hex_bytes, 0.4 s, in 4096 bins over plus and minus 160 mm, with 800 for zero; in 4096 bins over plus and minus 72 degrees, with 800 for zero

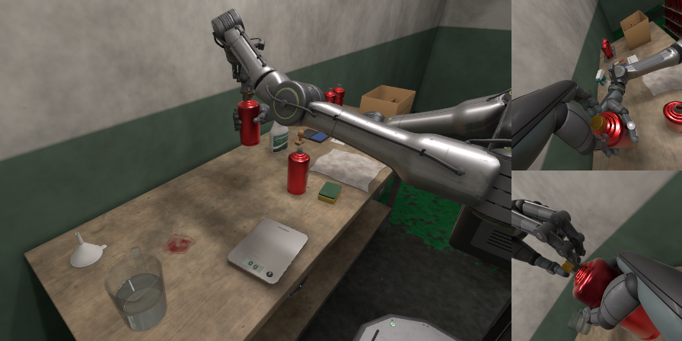R -35 388 977, -29 -1 -96, -96 0 29, 48, tips 18 18 147, 25 89 148, 5 78 149, -15 82 144, -33 97 130. L -27 303 1008, 0 100 0, -30 0 -95, 46, tips 18 -24 148, 28 -87 149, 7 -87 149, -12 -48 79, -25 -46 71. Camera 677, 0 53 85, 100 0 0

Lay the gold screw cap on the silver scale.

7F97FC800800800800B5B8008008008008008008008008008008008008008008008087EF80080080080099B800800800800800800800800800800800800800800800
